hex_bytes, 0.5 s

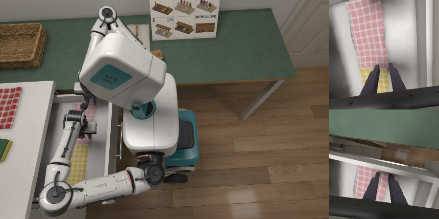R -431 985 483, -26 97 -3, 96 26 6, 27. L -420 966 276, -22 98 -1, 97 22 6, 28. Base. Camera 1002, -2 92 40, 100 2 0

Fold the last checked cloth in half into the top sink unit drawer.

7FD7865DB6AB80E81FB3563A7515A466A808823AF4800800800
